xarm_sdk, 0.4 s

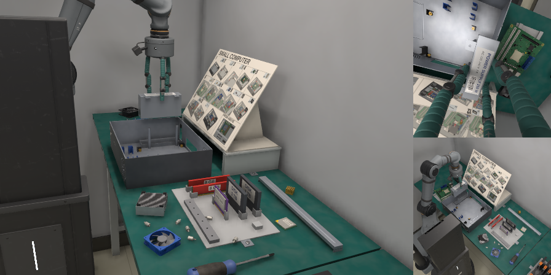R 283 -413 195, 2 0 -100, 50 87 1, 58. Base. Camera -900 -103 491, 86 -37 -35, -37 -93 5
arm.set_servo_cartesian([282.8, -412.6, 195.0, 179.7, 1.0, 149.9])
arm.set_gripper_position(385)
base.move(0.0, 0.0, 0.0)

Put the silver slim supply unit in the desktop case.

arm.set_servo_cartesian([278.8, -413.3, 187.3, 179.8, 0.7, 150.0])
arm.set_gripper_position(266)
base.move(-0.2, 0.0, 0.0)
